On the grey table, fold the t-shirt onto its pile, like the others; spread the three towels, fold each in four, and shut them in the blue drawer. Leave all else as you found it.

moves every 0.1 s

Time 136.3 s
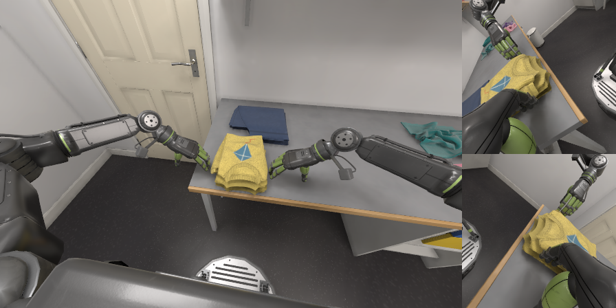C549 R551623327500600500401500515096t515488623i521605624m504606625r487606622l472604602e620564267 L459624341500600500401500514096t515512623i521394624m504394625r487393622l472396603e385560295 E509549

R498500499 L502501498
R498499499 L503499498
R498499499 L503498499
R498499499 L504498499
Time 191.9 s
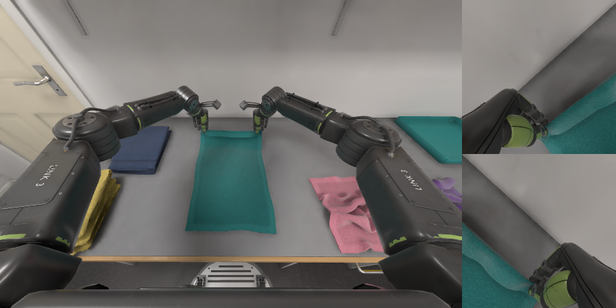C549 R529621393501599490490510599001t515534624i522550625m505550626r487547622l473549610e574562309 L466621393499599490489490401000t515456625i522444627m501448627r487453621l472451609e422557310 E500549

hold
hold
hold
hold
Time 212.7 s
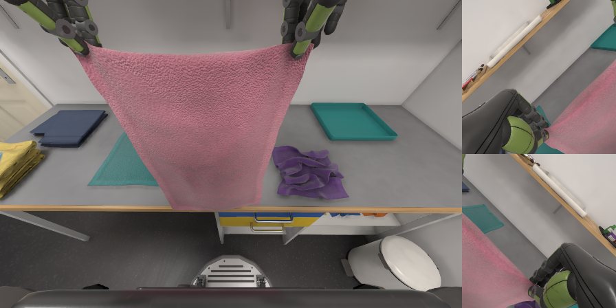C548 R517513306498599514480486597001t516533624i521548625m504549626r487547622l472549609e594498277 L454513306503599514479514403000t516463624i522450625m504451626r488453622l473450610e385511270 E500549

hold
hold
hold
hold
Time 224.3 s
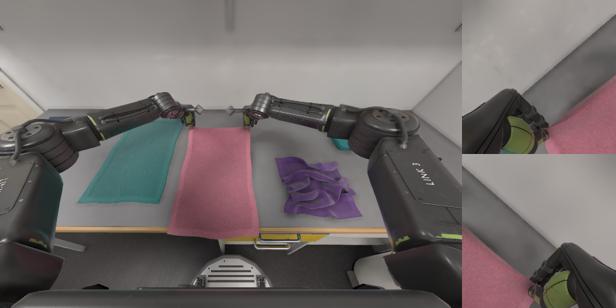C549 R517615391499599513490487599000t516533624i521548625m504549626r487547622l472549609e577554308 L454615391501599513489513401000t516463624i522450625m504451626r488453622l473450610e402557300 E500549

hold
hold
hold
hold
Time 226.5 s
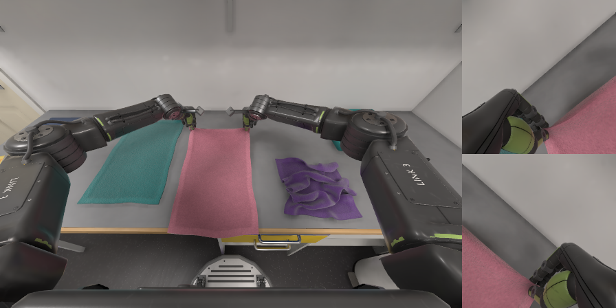C549 R516618395499599511490489599000t516533624i521548625m504549626r487547622l472549609e573556311 L453618395502599511489512401000t516463624i522450625m504451626r488453622l473450610e404559303 E500549

R500511507498500500500 L499511508498500501500
R500512507498500500500 L499512508498500501500
R500513507 L499513508
R500513507498500500500 L500513507498500500500
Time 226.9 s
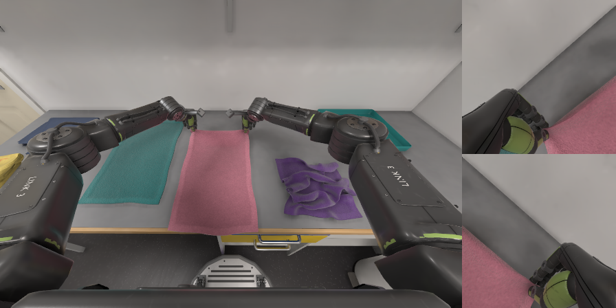C549 R516624398499600508490492599000t516533624i521548625m504549626r487547622l472549609e568560312 L453624399501600508489508401000t516463624i522450625m504451626r488453622l473450610e409562305 E500549

R500512507498500500500 L500512506498500500500
R500511506498500500500 L500512506498500500500
R500511505498500500500 L500511505498500501500
R501510504498500500500 L500509504498499501500
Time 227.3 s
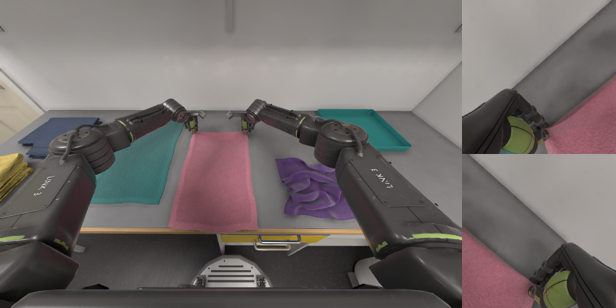C549 R516630401499600504490496599000t516533624i521548625m504549626r487547622l472549609e561564312 L453630402500600505489505401000t516463624i522450625m504451626r488453622l473450610e415565307 E500549

R501508502 L500508502
R500504500 L501504500
L500500499500500500500
hold
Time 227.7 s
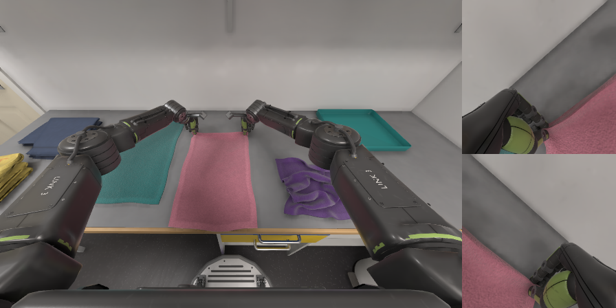C549 R516631403499600504490496599000t516533624i521548625m504549626r487547622l472549609e558566313 L452632402500600504489504401000t516463624i522450625m504451626r488453622l473450610e418567309 E500549

hold
R501501501501500500500 L501497502502500500500
R501499503503500500500 L501495505504500500500
R501497503505500500500 L500494505505500500500
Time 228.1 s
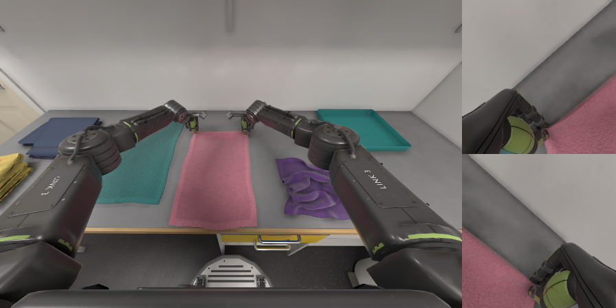C549 R516631404499600507490493599000t516533624i521548625m504549626r487547622l472549609e558566312 L453631404501600507489507401000t516463624i522450625m504451626r488453622l473450610e418567308 E500549

R501496503505500500500 L500495504504500500500
R501495502 L500496502503500499500
hold
L500498498500500500500
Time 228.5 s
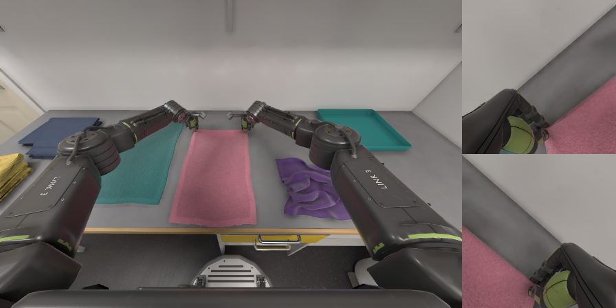C549 R516630405499599510490490599000t516533624i521548625m504549626r487547622l472549609e558566312 L453630405501599511489511401000t516463624i522450625m504451626r488453622l473450610e418567308 E500549

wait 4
L500499498
hold
hold
Rt505540479i497479488m501489493r500503500l499502500 Lt505461478i497523488m501511493r500498500l499498500
R501499499501500500500t502521492i499497497m500503498r500508500l498510501 L500498500501500500500t502482492i499503498m500497498r499488501l498490501
R501499500502500500500t500496500i500518501m500518500r499522501l498523501 L500498501502500500500t500508500i500484501m500482500r499478501l498476501
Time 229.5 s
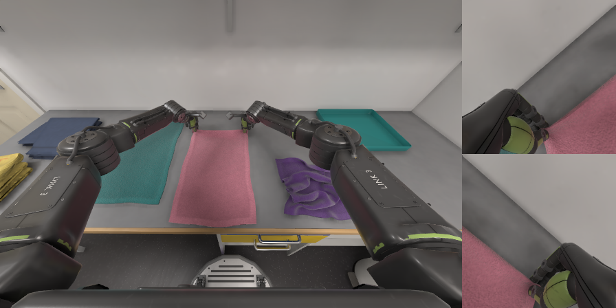C549 R516630405499599511490489599001t516534624i521550625m503550626r487550622l471552610e558566312 L452630406501599511489511401000t515462624i521449626m503450625r487450622l472448610e418567308 E500549

R501499500t499485501i500522501m501522500r500523501l500523500 L501499501t500518501i500477500m500477500r499473501l500476500
R501498501501500501500t499481501i500522499m501520499r501515500l502514499 L501499501501500500500t500523501i499478498m501481499r501484499
R500498501502500501500t499486501i500514500m500512500r501509499l501508499 L501498501502500500500t499515501i499486499m501488500r501493499l502493498
R500499501t500496500i500505500m500504500l501504499 L501498501502500500500t500505500i500496500m500496500l501498499
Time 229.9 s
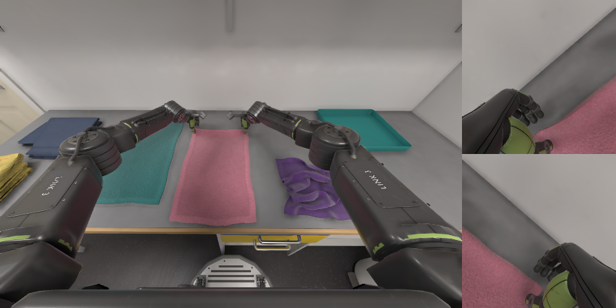C549 R516630407498599513490487599040t515519624i521574625m504574625r488571622l472574610e558566312 L452630407501599513489513401040t515481624i521425625m504427625r487426622l472424610e418567308 E500549

R500499501502500500500 L501499501502500500500
R500498502502500500500 L501499502t500498500
R501498503502500500500i500499500 L501498503502500500500t500499500i500501500
R501498502 L501497502
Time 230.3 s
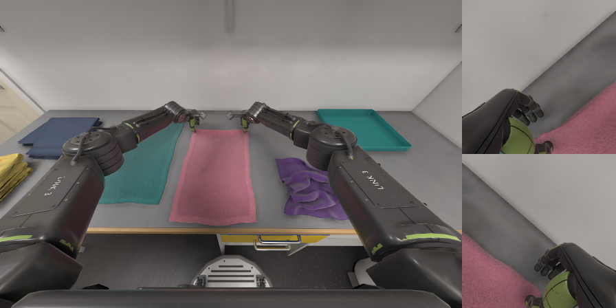C549 R516630409498599516490484598040t515519624i521575626m504574625r487574622l472576609e557567312 L453630409502599516489516402040t515481624i521425626m504426625r487426622l472424609e419568308 E500549

R501497501502500500500 L500497501501500500500
R501495500 L500495500501500500500
R501492498 L501492498501501500500
R501485497500499500500e505490501 L500485497e497491500
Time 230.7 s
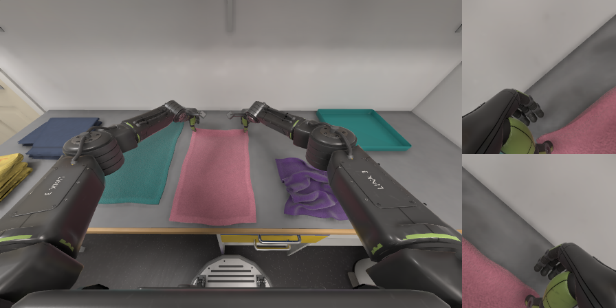C549 R516628409498598517490483598040t515519624i521574626m504574625r487574622l472576609e557566312 L453628409502599517489517402040t515481624i521426626m504426625r487426622l472424609e419568308 E500549

R500479496500498500500 L500479496501501500500e493488500
R500476495 L501476496500502500500e494488499
R501476494500499500500 L501476495
R501476495 L501476495500501500500
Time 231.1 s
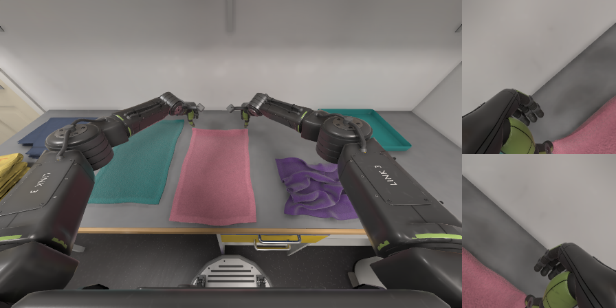C549 R516619408498598517488483598040t515519624i521574626m504574625r487574622l472576609e562560313 L452619409502599517487517402040t515481624i521426626m504426625r487426622l472424609e415562308 E500549

R501479495500499501500 L501478495
R500486496 L500486496
hold
hold
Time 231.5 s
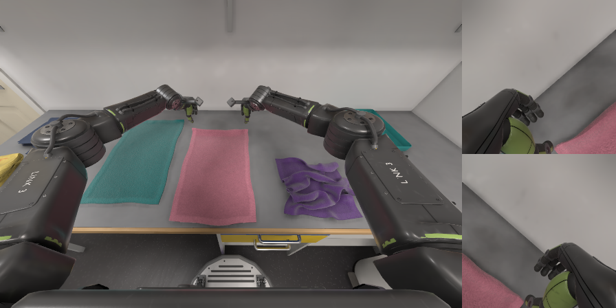C549 R516613407497598517487482598040t515519624i521574626m504574625r487574622l472576609e564557313 L452613408502598517486517402040t515481624i521426626m504426625r487426622l472424609e413559308 E500549

hold
hold
R501502490499500499500t500494500i500506500m500506500r500506500l500506500 L501502490499500500500t500506500i500494500m500494500r500493500l500494500
R500506481497500499500t500493500i500507500m500507500r500507500l501505500 L502506481497500500500t500507500i500493500m500493500r500492500
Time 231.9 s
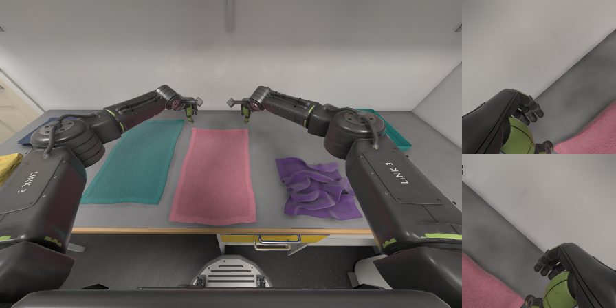C549 R516614406498599517487483598042t515518624i521575626m504575625r487576622l472578609e565557312 L453614406502599516486517402042t515482624i521425626m504425625r487424622l472422609e412559307 E500549

R500508477496501500500l501505500 L501509477496499501500l500494500
R500510477496501500500r500503500l500503500 L501510477496499501500
R500511478495501499500e507499498 L501511478495499501500
R500512479494502499500e503500499 L501511480495499500500
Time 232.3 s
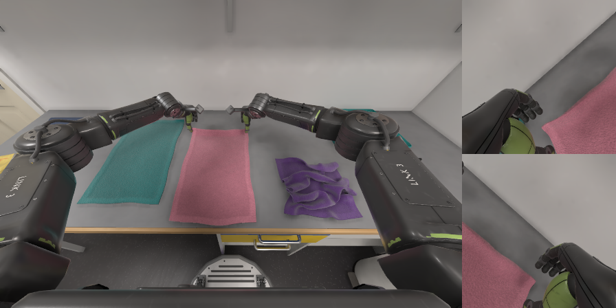C549 R516619396499599510488490599054t515513624i521581626m504581625r487582622l472583609e571557311 L453618397501599510488510401054t515487624i521419625m504419625r487418622l472416609e406560304 E500549

R499512482495501500500e502502500 L502512482495499500500
R500513485495501500500 L501513485494499501500e500503499
R501514488495501499500 L501514487495499501500e502502501
R500511491497500500500 L501511491497500500500
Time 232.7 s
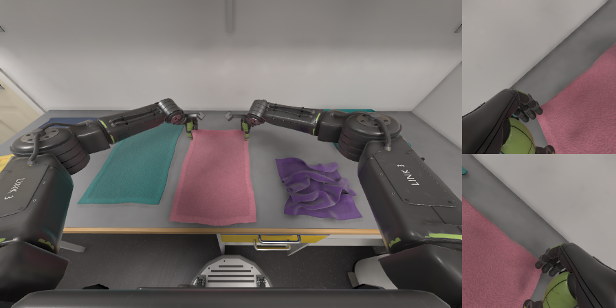C549 R515624390500600503490497599054t515512624i521581626m504581625r487582622l472584609e571558311 L453625390500600503489503401054t515488624i521419625m504419625r487418622l472416609e405561303 E500549

R500514493497500500500 L500514493497500500500
R501510497 L501510497
R500509498 L501509499
R501508498 L500508499
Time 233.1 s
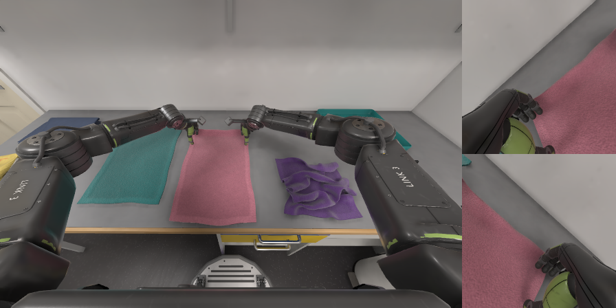C549 R516630388500600500490500600054t515512624i521581626m504581625r487582622l472584609e571560311 L453630388500600500489500401054t515488624i521419625m504419625r487418622l472416609e405563303 E500549

R500507499 L500506499
R500505499 L501505499
R500504499 L501504499
R501503499 L500503499
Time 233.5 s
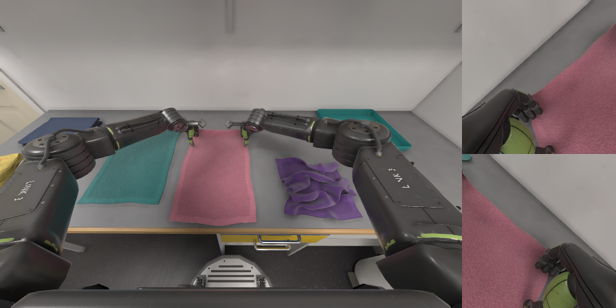C549 R515633388500600500490500600054t515512624i521581626m504581625r487582622l472584609e570562311 L453633388500600500489500401054t515488624i521419625m504419625r487418622l472416609e406565303 E500549

hold
hold
R501501497t500506500i500495499m500495500r500495500l500494500 L500501497t500494500i500505500m500505500r500505500l500505500
R501501495i500495500 L500501495
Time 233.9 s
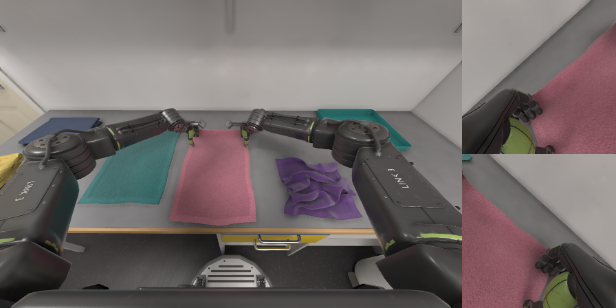C549 R515633388500600501490499600053t515513624i521580626m504581625r487581622l472582609e570562311 L453634388500600500489500401053t515487624i521419626m504420625r487419622l472417609e406565304 E500549

R501501494i500495500r500495500l500494500 L500500494i500505500r500505500l500505500
R501501494t500505500i500495500m500495500r500495500l500494500 L500500494t500495500i500505500m500505500r500505500l500505500
R500501494t500504500i500495500m500495500r500494500l500494500 L501501495t500496500i500505500m500505500r500505500l500505500
R500501494t500504500i500495500m500495500r500494500l500494500 L501501495t500497500i500506500m500505500r500505500l500505500
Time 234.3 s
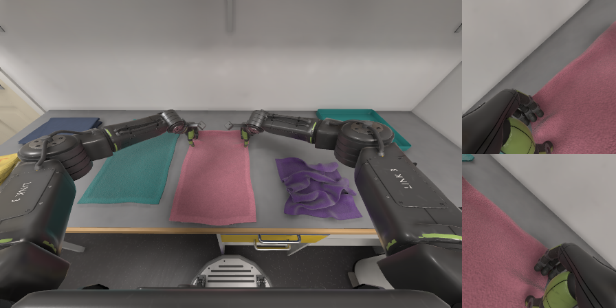C549 R515633386500600501490499600040t514519624i521574625m504575625r487574622l472574609e572562311 L453634387500600501489501401040t515480624i521426626m504426625r487426622l472425609e404565303 E500549

R501501494t501504500i500495500m500495500r500494500l500494500 L501500494t500497500i500506500m500505500r500506500l500505500
R501501494t501503500i500494500m500495500r500494500l500495500 L500501494t500497500i500506500m500505500r500506500l500505500
R500501494t501503500i500494500m500495500r500494500l500495500 L500501494t500497500i500506500m500505500r500506500l500505500
R500501494t501503500i500494500m500495500r500494500l500495500 L500500494t500497500i500507499m500505500r500506500l500505500
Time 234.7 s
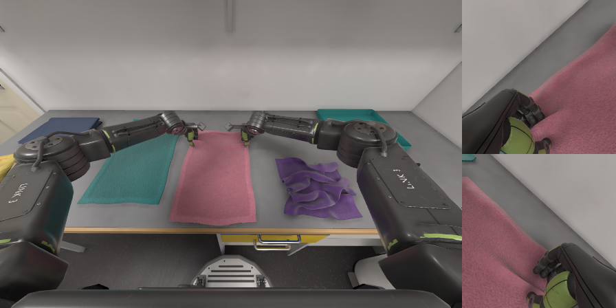C549 R515633385500600501490499600029t515525624i521568626m504569625r487566622l472567609e573562310 L453633385500600501489501401029t515475624i521432626m504431625r487433622l472431609e403565302 E500549

R500501493t500503500i500494499m500495500r500494500l500495500 L500501494t500497500i500507499m500505500r500506500l500505500
R501501493i500494499m500495500r500494500l501495500 L501501494i500506500m500505500r500506500l501505500
R501501494t500502501i500494500m500495500r500494500l501495500 L501500494t500498501i500504500m500505500r500506500l501506500
R501501494t500502501m500495500r500494500l500495500 L501500494t500498501i500505500m500505500r500506500l500505500
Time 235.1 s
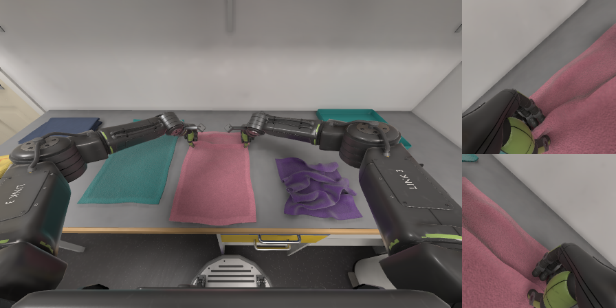C549 R515633383500600501490499600020t515528624i521562625m504564625r487559622l473561609e574562310 L453633383500600501489501401019t515471624i521438626m504437625r487440622l473437609e402565301 E500549

Rt500503501i500495500m500495500r500494500l500495500 Lt500497501i500506500m500505500r500506500l500505500
Rt500505500i500493499m500495500r500494499l500495500 L500501497t500496500i500506500m500505500r500506500l500505500
Rt500506500i500493500m500495500r500494499l500495500 Lt501495500i500506500m500505500r500506500l500505500
Rt500507500i500493500m500494500r500494500l500495500 Lt501494500i500507500m500506500r500506499l500505500
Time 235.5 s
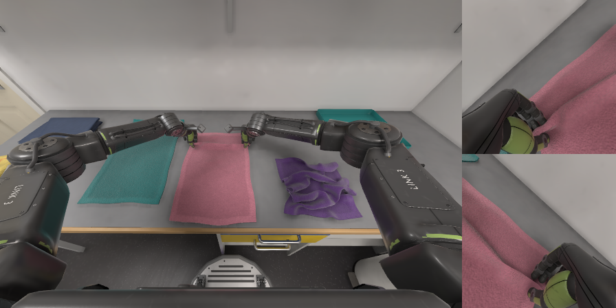C549 R515633382500600501490499600012t515531625i521557626m504560626r487551621l472554609e575562310 L453633382500600501489501401011t514468625i521443626m503442626r487448622l472443609e401565301 E500549

Rt500508499i500493499m500494499l500495500 L500501499t501493500i500508499m501506500r500506499l500505500
Rt500509499i500491498m500493499l500496500 Lt500492499i500509498m501507499l500506500
Rt500504499m500493499 Lt500493499m500507499r500502500
Lt500496499i499505499m500508499
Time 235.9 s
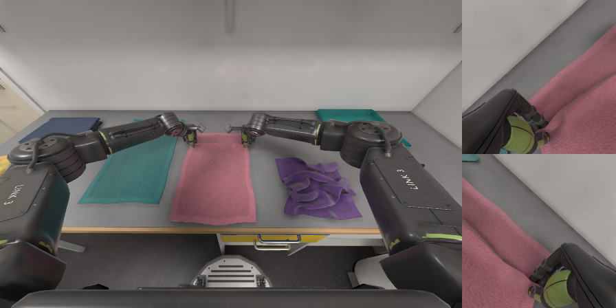C549 R515633382500600501490499600004t515534626i522552626m504553626r487547622l472549609e575562310 L453633383500600501489501401005t515466626i522448626m504446627r487453621l472450610e401565301 E500549

Ri499497499m500494500 Lt501485496i498509497m500505497
Rt500507499i499497499m500498500 Lt503468486i497518492m501509494
Rt502524492i498488495m500495497 Lt506453475i497526487m501513492
Rt504540482i497480490m501491494 Lt507451471i496528485m502515492
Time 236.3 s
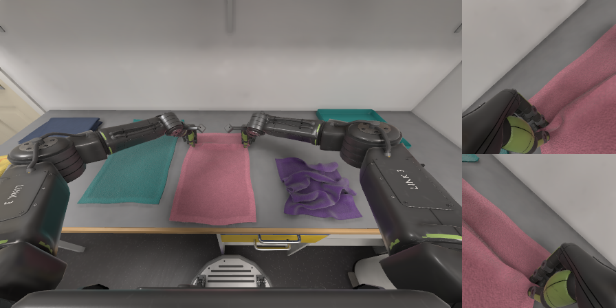C549 R515633382500600500490499600002t515533626i521550626m504551626r487547622l472549609e575562310 L453633383500600500489500401002t516464625i522449626m503447626r487453622l472451609e402565301 E500549

Rt507549471i496473485m501487492
Lm504513493
hold
hold
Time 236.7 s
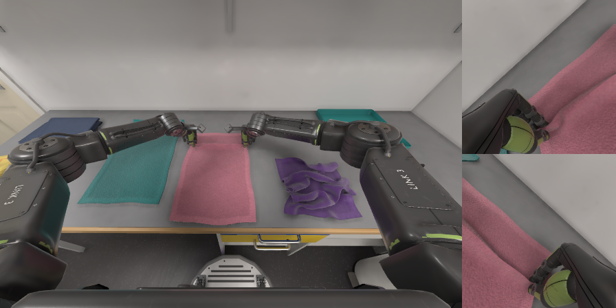C549 R515633382500600500490500600000t516536625i522550625m509551625r487547622l472549609e575562310 L453633383500600500489500401000t515464625i522448626m501448626r487453622l472451609e401565301 E500549

R500501501t505545473i496475486m496488493 L500501501t506454473i496528485
R500501504t502530486i498488494m496497497r499509502l497508502 L500501504t504469484i498515493m503504496r499490502l497492502
R500501505t499498498i499515501m496516500r498524502l499520503 L500500505t500501498i500488501m502483500r499479502l498478503
R501501505t499473500i500534501m497530500r498532500l499531501 L500500505t499526500i500471500m502473500r499465500l499468501
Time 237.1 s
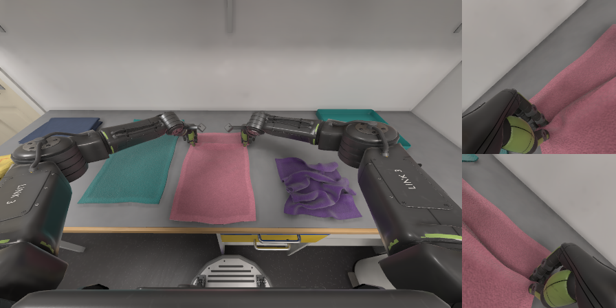C548 R515633384500600500490500600001t516537624i522553626m506554625r486557624l470557611e574562311 L453634384500600500489500401003t516463624i523447626m502444625r486444623l469442612e403565302 E500549

R501501505t499467500i499534500m498531501r500528498l502527499 L500500505t499532500i499470500m501472500r501474499l502474499
R501500505t500467499i499530497m498526499r502516498l501517498 L500500505t499533499i497471497m502475499r502486499l502485498
R501501504t500478497i498519496m498518498r502508499l502510498 L500500505t500523497i497478495m502482498r501492499l502491498
R501501504t500486497i499512496m499513498 L501500504t500516497i497484496m502487498
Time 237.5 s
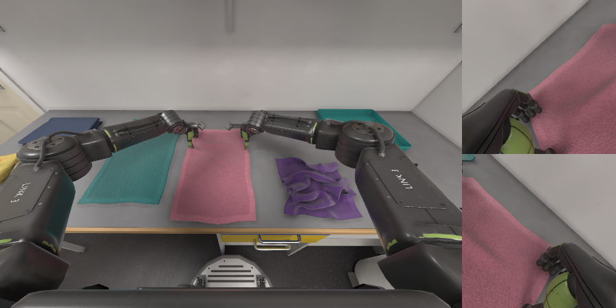C549 R515633386500600500490500600070t515504624i520590624m503587624r487584622l471585610e572563311 L453634386500600500489500401067t515494624i520412624m505412624r488418622l471415610e404565303 E500549

R500499503t500496499i500498500m500505500r500498500l501500499 L501499504i500496500e507497505
R501499503t501517501i501486502m501493501r500496500l501496500 L501498504t500491501i501512502m499502501r500503500l501503499
R501499504t502536499i500477502m501486501 L500498504t501469500i501523502m499511501
R500499504t503550491i500473498m501483499 L500499504t503452494i501528498m499516500
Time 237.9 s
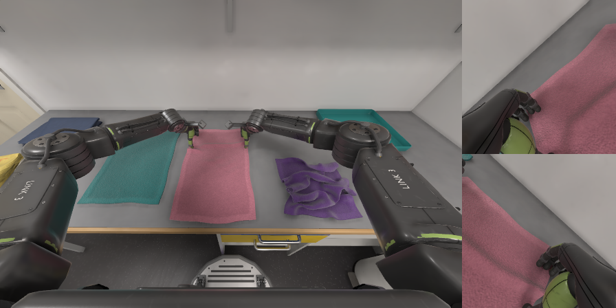C549 R516633388500600500490500599055t516513624i521581625m504586624r487582622l473584610e571563311 L453634388500600500489500401063t515491624i520417625m505411624r487417622l473416609e406565304 E500549

Ri500479497m500486499r500496500l500496500 L501499502t504456490i500524497m500515499r500503500l500502500
Rt501519494i500485497m500486499r500488500l500488500 Lt502474492i500517497m500514499r500509500l500509500
Rt499499502i500494500m500489500r500485500l500485500 Lt500494499i500510499m500513500r500515500l500515500
R501498499t499491504i500497501m500493501r500487500l500488500 Lt499506503i500505500r500515500l500514500
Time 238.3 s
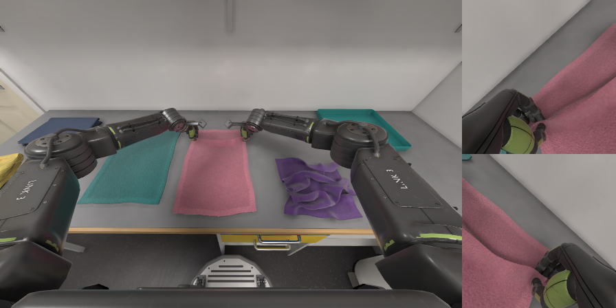C549 R515633389500600500490500600006t517545618i521563623m504568624r487571622l473573610e570563311 L453634389500600500489500401006t518454617i520438623m504429623r487426622l473425609e407565304 E500549

Rt498490504m500496501r500491500l500491499 Lt498510505i500503501m500505501r500512499l500511500
Rt499491503r500494500l500494499 L500498499t498511505m500502501r500508499l500507500
R501495499t499494502i500500501r500496500l500496500 L500494499t499509503i500500501l500505500
R501489499t499495502i500501501r500497500l500498500 L500489499t499506502m500502501r500504500l500504500
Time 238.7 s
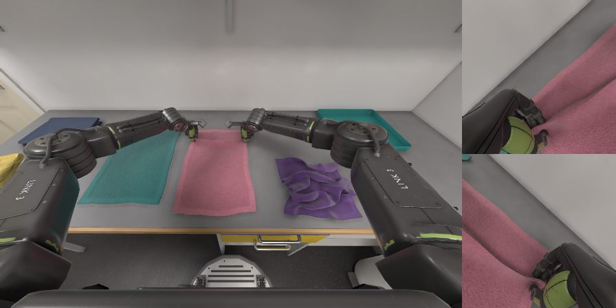C549 R516633389500600500490500600014t516534622i521561624m504565625r487561622l473563609e570563311 L453633389500600500489500401013t516465622i520440624m504434625r487439621l473436609e407564304 E500549

R500482499l500498500 L501482499l500503500
R500477498t500490502i500508501m500506501r500509500l500509500 L500477498t499510501i501490501m500496500r500491500l500492500
R501473498t500480501i500520501m500518501r500520500l501518501e501484502 L500474498t499521501i501478501m500483500r500482500l500478500
R501471499t500478500i500522500m500518500r501519500l499521501 L501471499t500523501i500477501m500482500r500476500l500480501
